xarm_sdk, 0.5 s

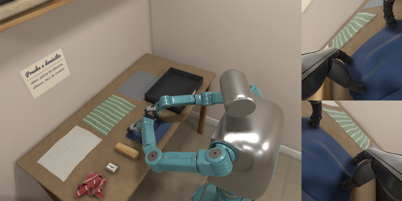R 645 -90 816, 1 0 -100, 100 0 1, 68, tips 15 9 127, 20 89 128, 4 96 126. L 647 95 815, 0 0 -100, -100 0 0, 78, tips 15 0 126, 21 -93 126, 4 -94 125. Base. Camera -8 806 2006, 43 -59 -68, -84 -55 -6
right.set_servo_cartesian([645.3, -89.6, 816.4, 179.7, 0.0, 90.1])
right.set_gripper_position(604)
right.move_thumb(15.1, 9.1, 126.7)
right.move_index(20.3, 88.7, 127.5)
right.move_middle(4.1, 95.8, 125.6)
left.set_servo_cartesian([647.3, 95.0, 815.3, -179.9, -0.1, -90.0])
left.set_gripper_position(694)
left.move_thumb(15.3, -0.1, 125.7)
left.move_index(20.7, -93.0, 126.2)
left.move_middle(4.0, -94.0, 125.1)
base.move(0.0, 0.0, 0.0)

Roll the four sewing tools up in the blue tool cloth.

right.set_servo_cartesian([644.2, -89.5, 816.3, 179.7, 0.0, 90.0])
right.set_gripper_position(645)
right.move_thumb(15.2, 1.1, 125.0)
right.move_index(21.4, 93.9, 125.7)
right.move_middle(4.1, 93.5, 125.5)
left.set_servo_cartesian([646.1, 95.1, 815.3, -179.8, -0.1, -90.0])
left.set_gripper_position(617)
left.move_thumb(15.1, -6.8, 125.9)
left.move_index(20.8, -89.0, 126.3)
left.move_middle(4.0, -89.2, 125.1)
base.move(0.2, 0.0, 0.0)
